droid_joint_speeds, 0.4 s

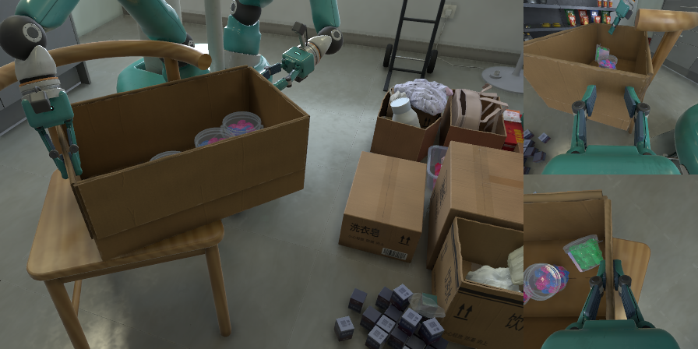R joints 78 10 81 23 50 -58, 236 -727 549, 42 -25 -87, -55 -84 -2, 8. L joints -31 51 96 80 59 45, 391 -255 548, -30 -93 -20, -95 31 1, 48. Torso joints 33. Camera 820 -1068 1010, -37 68 -63, 88 48 0

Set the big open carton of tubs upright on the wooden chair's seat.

[0.20, 0.22, -0.40, 0.08, 0.21, -0.09, 1.00, -0.19, 0.12, -0.07, 0.25, -0.07, -0.07, 0.50, 0.000]
